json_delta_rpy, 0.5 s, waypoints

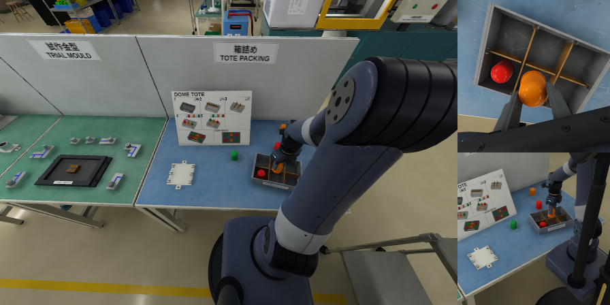R 386 -63 119, 0 0 -100, 43 -90 0, 39. Base. Camera 14 156 713, 59 2 -80, 3 -100 0

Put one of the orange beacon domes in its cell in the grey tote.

{"arm": {"position": {"x": -21.3, "y": -3.5, "z": -3.2}, "rotation": {"roll": -0.1, "pitch": 0.2, "yaw": 0.0}, "grip": 0.00}}
